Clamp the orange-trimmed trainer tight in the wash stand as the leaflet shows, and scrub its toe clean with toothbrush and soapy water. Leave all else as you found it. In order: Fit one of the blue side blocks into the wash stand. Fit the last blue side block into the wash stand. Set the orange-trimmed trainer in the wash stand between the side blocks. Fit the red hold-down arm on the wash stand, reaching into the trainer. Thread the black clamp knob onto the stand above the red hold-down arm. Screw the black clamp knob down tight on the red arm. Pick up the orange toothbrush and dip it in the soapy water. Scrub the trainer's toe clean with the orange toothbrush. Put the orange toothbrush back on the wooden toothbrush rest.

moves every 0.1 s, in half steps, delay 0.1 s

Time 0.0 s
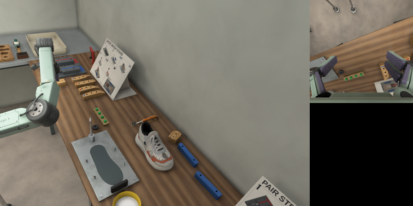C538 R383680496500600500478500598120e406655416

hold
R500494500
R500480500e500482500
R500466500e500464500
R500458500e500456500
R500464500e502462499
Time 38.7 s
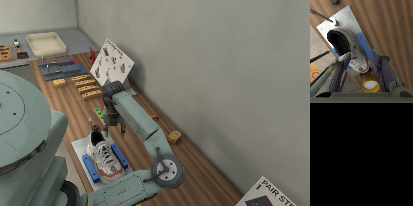C538 R478681422502600507600497502052e528639346

R534500526508562499500e501502497
R528498520506554500500e504512507
R523500518506542500500e502508506
R519502512506532498500
R511500507504520499500
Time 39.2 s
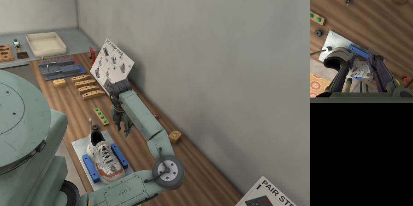C538 R486681428507599511587500452036e529641347

R503498503502510499500
R503500501
hold
R500500500
hold
B499501500
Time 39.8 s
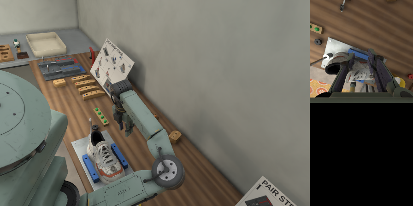C538 R488681429508599512582500443036e528640346

B498503500
B496506501
B494509501
B492512501
B491514502
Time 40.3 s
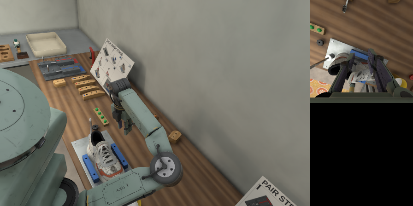C538 R486681432508599512582500443036e527640349

B489516502
B488519502
B486521502
B485523503
B483525503
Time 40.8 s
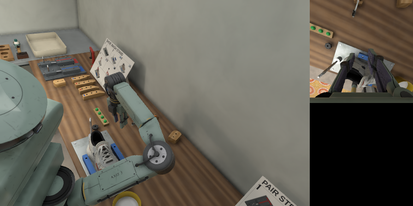C538 R480681443508599512583500444036e521640359

B482527503
B481529503
B479531504
B477534504
B476535504
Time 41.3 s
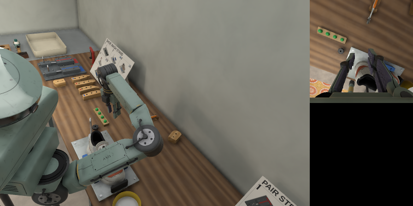C538 R470681458508599512583500445036e512640376

B476536504
B475538505
B474540505
B473541505
B472542504
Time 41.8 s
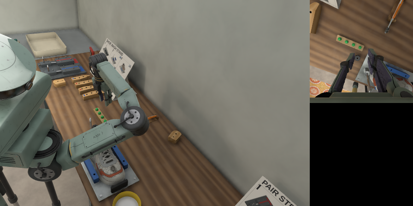C538 R454681483508599512584500446036e499640399

B471543505
B471543505
B470545505
B470545505
B470545505
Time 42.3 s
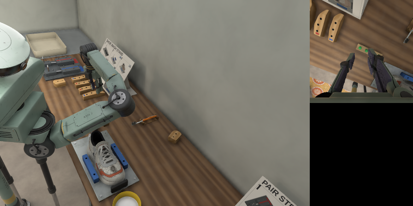C538 R437681509508599512585500448036e484640426

B470545505
B469547506
B469547506
B469546505
B469546505
